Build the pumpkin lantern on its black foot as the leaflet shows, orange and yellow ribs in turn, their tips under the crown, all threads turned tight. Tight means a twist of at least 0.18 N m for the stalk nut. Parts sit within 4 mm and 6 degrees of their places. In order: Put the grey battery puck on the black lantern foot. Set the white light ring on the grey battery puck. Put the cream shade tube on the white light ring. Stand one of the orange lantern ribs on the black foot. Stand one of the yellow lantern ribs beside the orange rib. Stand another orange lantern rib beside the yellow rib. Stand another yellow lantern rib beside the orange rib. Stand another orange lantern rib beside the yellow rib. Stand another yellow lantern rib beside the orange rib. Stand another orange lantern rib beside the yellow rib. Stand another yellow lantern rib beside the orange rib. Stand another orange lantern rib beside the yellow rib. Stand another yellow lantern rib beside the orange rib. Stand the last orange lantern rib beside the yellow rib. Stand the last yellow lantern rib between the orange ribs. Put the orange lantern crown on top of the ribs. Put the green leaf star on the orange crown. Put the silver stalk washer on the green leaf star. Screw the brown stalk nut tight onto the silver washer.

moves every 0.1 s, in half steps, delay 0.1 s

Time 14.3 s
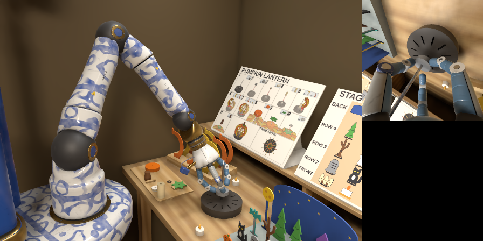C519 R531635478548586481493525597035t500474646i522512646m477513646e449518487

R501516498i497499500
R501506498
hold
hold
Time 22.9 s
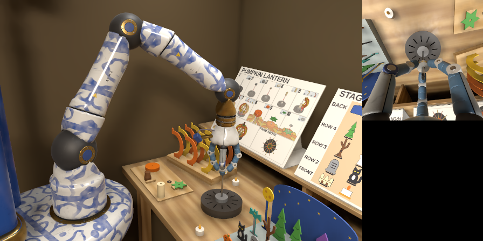C519 R532618477500600500521500598024t500481646i518511647m481510647e463512469

R501534498498500496500
R499522502494500491500
R498512503488500486500m501499500
R496506502485500484500t500499500
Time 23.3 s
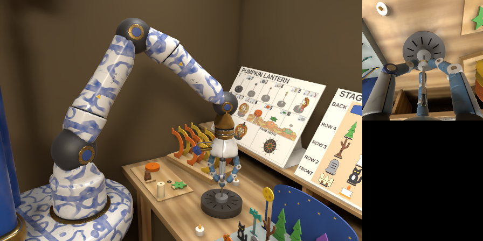C519 R532627477503600498521501598025t500481647i519511647m481511647e466515472

R496506502485500484500i499499500
R498506503485500484500t500499500
R498504503483500483500t500499500
R496504502484500481500m500501500e461514546
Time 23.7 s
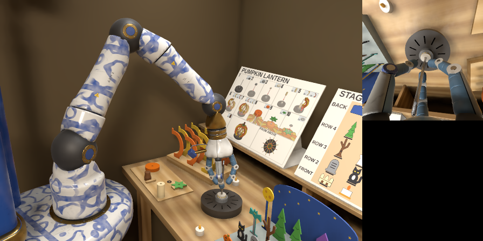C519 R532628477515598487521510597025t500480647i518511647m482510647e460515478

R498504503484500481500i501500500
R496506505483500483500
R495508504483502483500m499500500
R496508502485502484500
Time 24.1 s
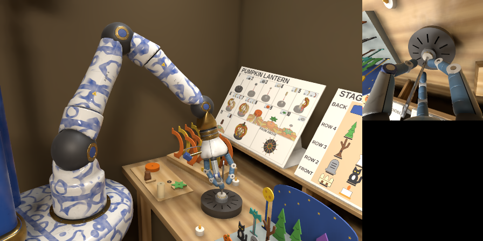C519 R531629477528593476523518596025t500479647i518510647m482511647e452519488

R498510503486500485500
R499516502490500490500
R499520502495500494500
R500522500
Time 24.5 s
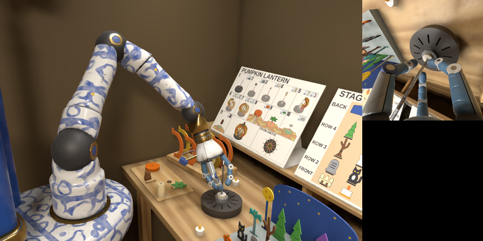C519 R531632478537587467526525593026t500479647i519510647m482511647e445525497

R500520500
R500512500
hold
hold
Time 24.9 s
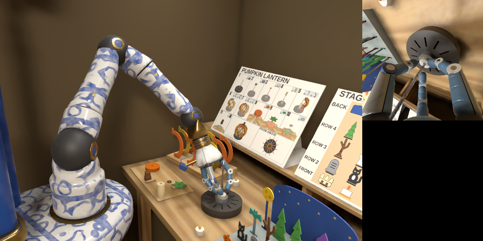C519 R531636478539586466527525593026t500479647i519510647m482511647e446528499

hold
hold
R487492510
R475486521t500497500i502502500m498501500
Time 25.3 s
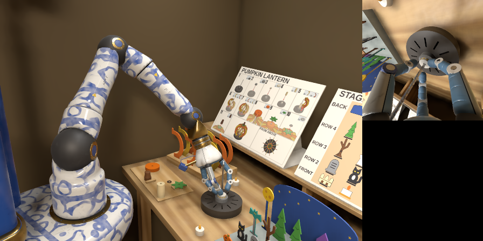C519 R531636478539586466527525593026t500479647i519510647m482511647e446528499

R468486523500502503500t500493500i505504500m495503500
R464490518505504506500t500494500i505503500m495503500
R443490513515514516500
R418488514528524526500
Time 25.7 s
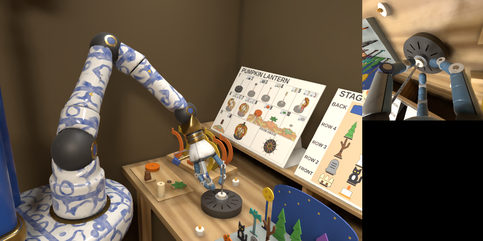C519 R524633482536587467527524593036t500473647i522513647m478513647e440525498

R400488518537536530500
R389488520541542533500
R386490520537538527500e486448418
R393494518529530519500
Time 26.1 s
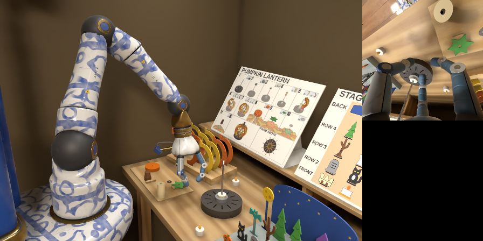C519 R503631486512598485546508588039t500473647i524514647m476514647e440512482

R412498515519522511500
R436502510511514508500
R465510504506506505500
R486514502
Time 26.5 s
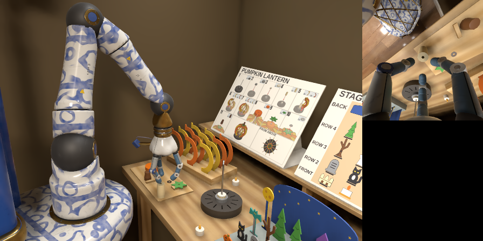C519 R483630489501600499561500580039t500473647i524514647m476514647e435505469

R497510500
R500504500
hold
hold
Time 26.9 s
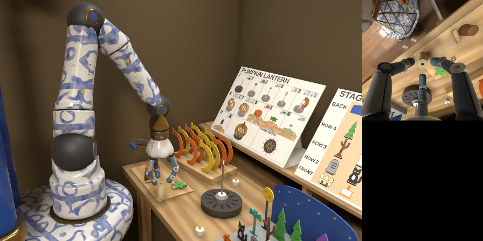C519 R481633490501600501561499579039t500473647i524514647m476514647e435505470

hold
R500512500
R502526501
R502528501
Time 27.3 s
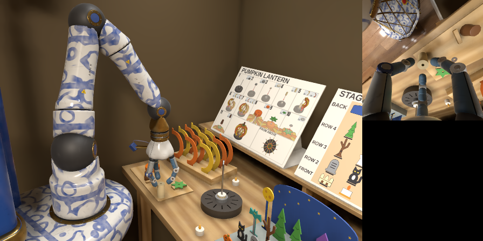C519 R481635490501600501561499579039t500473647i524514647m476514647e436506471

R500524500t500503500i497498500m503499500
R500514500t500505500i495497500m505497500
R500504500t500505500i495497500
Rt500505500i495497500m505497500
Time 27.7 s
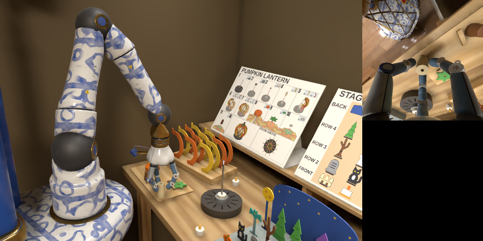C519 R481639490500600500561499579031t500476647i521512647m479512647e439508476

Rt500505500i495497500m505497500
Rt500505500i495497500m505497500
Rt500501500i499499500m503499500
Rt500504498i494497497m506497497
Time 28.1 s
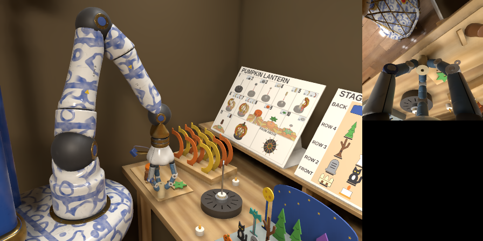C519 R481639490501600501561499579023t500481647i517509648m483510648e439508475

Rt500508496i489494494m511494494
Rt500512494i485492491m514491491
R500496500t500511495i486492492m514492492
R500484500
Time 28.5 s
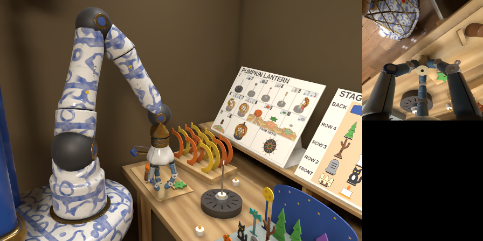C519 R481639490501600501561499579020t500482646i515508646m484509646e439508475

R501470498i487493493
R514466495
R529464491
R551452488499502502500
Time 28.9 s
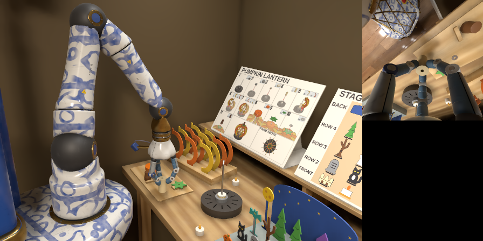C519 R484633489501600501561499579020t500482646i515508646m484509646e437506471

R569436484e507492483
R581424481e509494484
R587416480498502499500e514496485
R588412478498504499500e518500493
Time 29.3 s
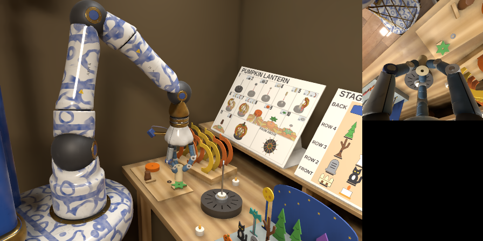C519 R499618486500600501562499579020t500482646i515508646m484509646e439504466

R587414480498506499500
R590420479500506500500
R592430476500504500500
R587452477498504499500
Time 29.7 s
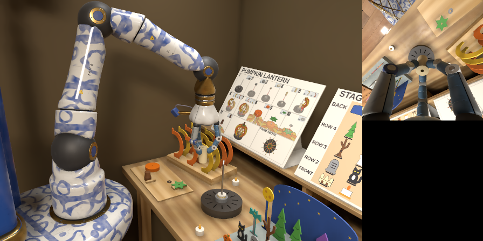C519 R519599481500600501565499576020t500482646i515508646m484509646e444505466

R570478480498504499500
R544498488
R522510494
R506508499501500498500
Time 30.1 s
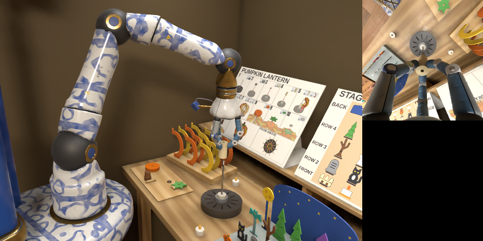C519 R531595477500600500567500575020t500482646i515508646m484509646e453509471

R502504501i487494493m514491492
hold
hold
hold
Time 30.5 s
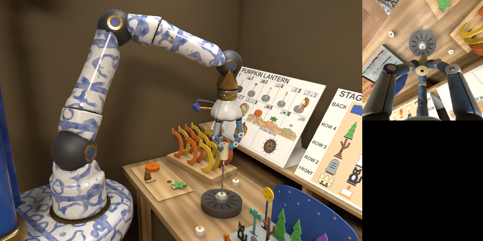C519 R532596477500600500567499575020t500482646i515509646m484509646e454510472

R500502500
R500506500
R500508503
R499508502
R500510500
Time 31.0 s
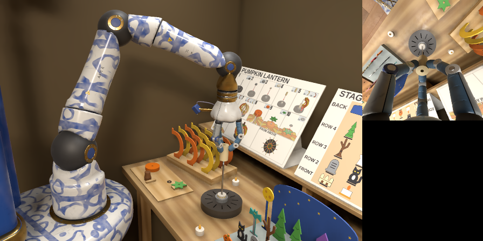C519 R532598478500600500567499575020t500482646i515509646m484509646e455510472

R500508500
R500508500
R500508500
R500508500
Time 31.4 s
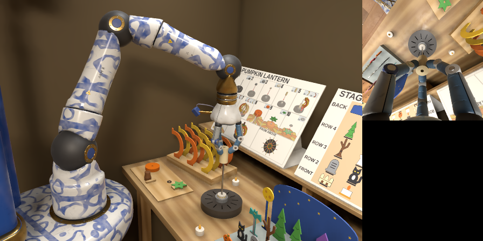C519 R532600477500600500567500575020t500482646i515509646m484509646e455510472

R500508500
R500510500
R500510500e503506510
R500500500
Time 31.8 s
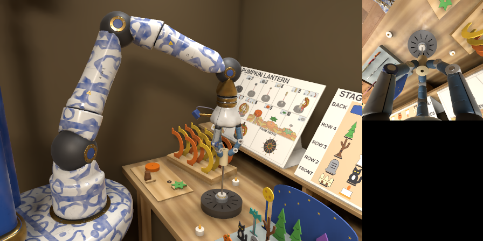C519 R532601477500600500567499575020t500482646i515509646m484509646e456511473

hold
hold
hold
Ri488494494
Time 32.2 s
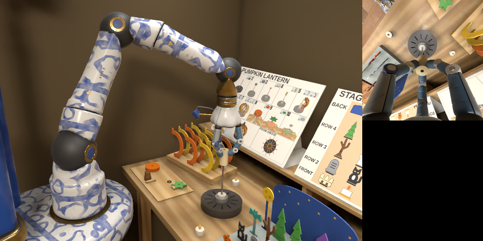C519 R532601477500600500567499575020t500482646i515509646m484509646e455511474

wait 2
R500500500
R498498499
R498500499
R500504500
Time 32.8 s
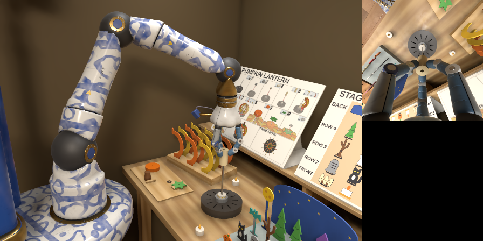C519 R532601477500600500567499575020t500482646i515509646m484509646e455511474

R500506500
R500500500
hold
hold
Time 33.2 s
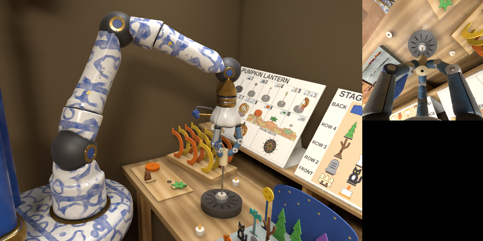C519 R532601477500600500567499575020t500482646i515509646m484509646e455511474

hold
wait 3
R501500498
hold
hold
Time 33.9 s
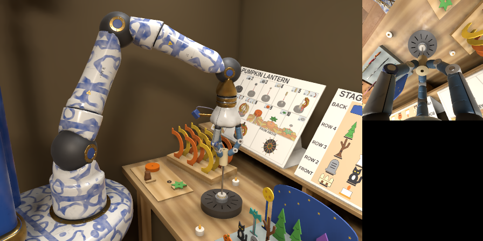C519 R532601477500600500567499575020t500482646i515509646m484509646e455511474

R500502500
R500506500
R500506500i488495495m515493493
hold
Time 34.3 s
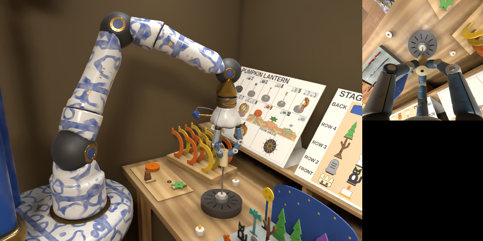C519 R532602477500600500567499575020t500482646i515509646m484509646e456511474

hold
hold
R500518500i487494494m514491492
R500536500
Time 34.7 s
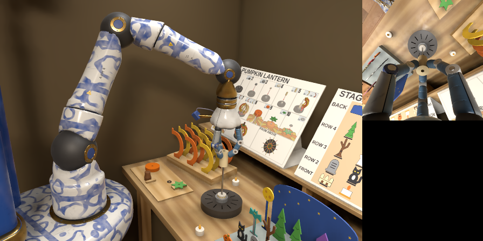C519 R532602477500600500567499575020t500482646i516509646m484510646e456511474

R500550500
R500562500
R498568499
R500564500
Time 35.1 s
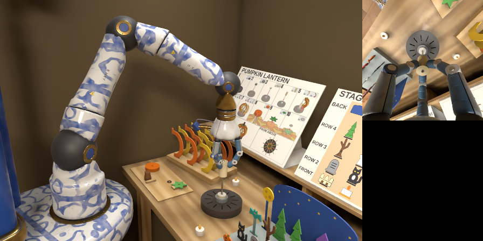C519 R532613477500600500567500575020t500482646i516509646m484510646e459514477

R500554500
R500544500e515518516
R498532499
R500520500
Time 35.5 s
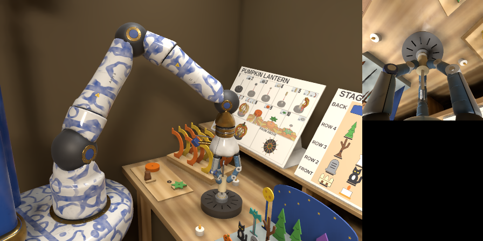C519 R532626477500600500567500574020t500482646i516509646m484510646e464519480

R500510500
hold
hold
hold
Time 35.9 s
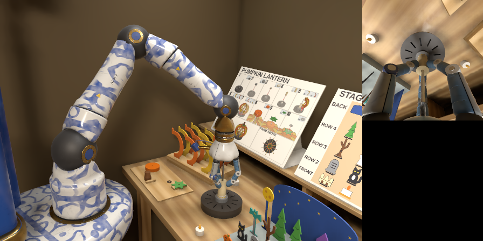C519 R532629477501600500567499574021t500482646i516509647m484510646e465520481

Rt500505498i493497498m508496497
Rt500501500i499500500m501500500
Rt500499500i501500500m499500500
Rt500498500i501501500m499501500
Rt500498500i502501500m499501500
Rt500497500i502502500m498501500
Rt500494500i505503500m495503500
Rm496502500
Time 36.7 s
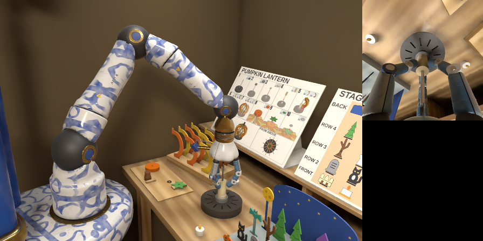C519 R532629477500600500567499575026t500479647i518511647m481511647e465520481

Ri504502500
hold
R500490500
R500472500
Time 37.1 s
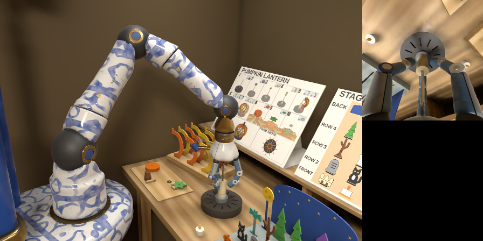C519 R532629477500600500567499575036t500474646i523513647m478513647e465520481

R499464504t500505500i495497500m505497500
R496468512
R491470533502502501500t500505500i495497500m505497500
R486466562502504504500t500505500i495497500m504497500
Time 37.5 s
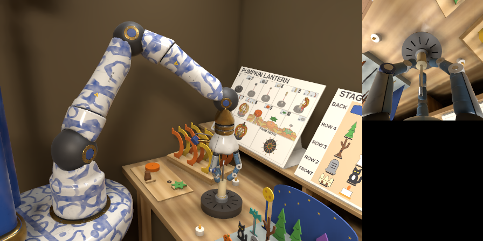C519 R531622478501600500567499575029t500478647i520512647m481511647e462517479

R489462586505506506500t500501500i497498499m503498499
R498464603510508510500t500505498i493495496m508496496e498518526
R514470612514510515500t500501500i498499499m502499499
R527478615517510517500t500505499i494497498m505497498
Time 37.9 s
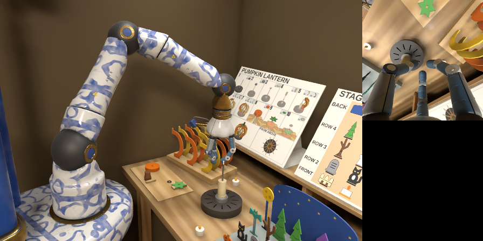C519 R529614496496600505570499571018t500482646i514508646m486508646e459518483

R538486610521510518500t500507497i491495496m508495496
R542490601524510518500t500499501i502501502m497501502
R537494587523508517500
R524498565518506513500t500496502
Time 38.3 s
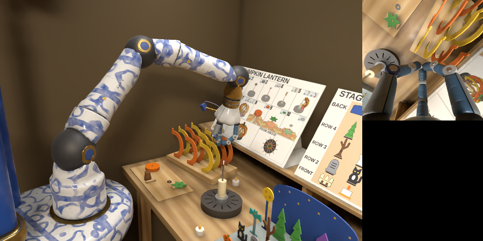C519 R536610521484597518575500566005t500487644i508505643m492505643e471529488

R512504541i503502501
R502514521506502502500m499501500
R500516507
R500508500503500500500
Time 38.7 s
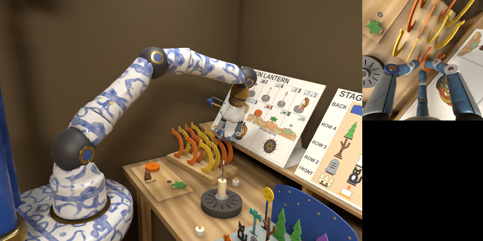C519 R538611531478594525577501564017t500483646i514508647m485508647e477536489

hold
R500500500
hold
hold
hold
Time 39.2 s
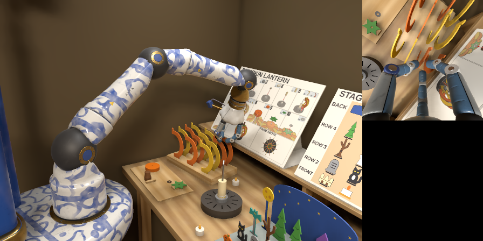C519 R539612532478594527577500564018t500483646i515509647m485508646e477536489

R496510505
R494522508t500502500i497498500m502499500e496510512
R494524508t500505500i495497500m504498500
R494520508
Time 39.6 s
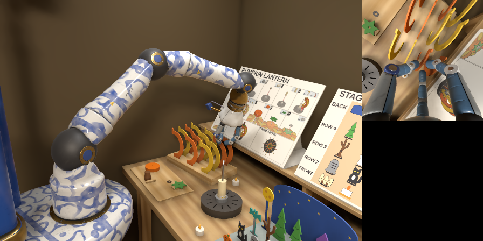C519 R538616533478594526577500564015t500484646i513508647m486508647e477537490

Rt500505500i495497500m504498500
Rt500505500i495497500m504498500
R500500500t500501500i495497500m504497500
Rt500499500i500499499m505497500
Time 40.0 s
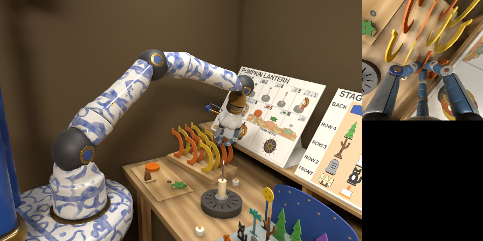C519 R537617533478594527577500564005t500489647i508506648m490506647e477537491

Rm505496500
R500498500t500506497i493495496m506496496
R500482500t500517491i479488486m518489486
R501464498t500525484i470482475m527484475
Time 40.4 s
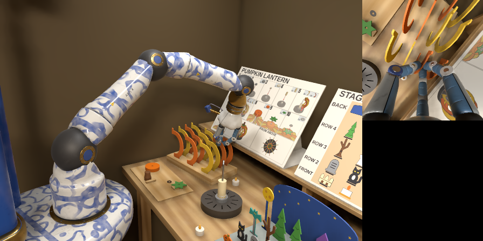C519 R537617534478594526577500564001t500489647i507504646m494504647e477538491

R500462497500502500500t500527482i468481471m530482471
R501470496500506500500m529483472
R505480486498520499500
R508486476497536498500
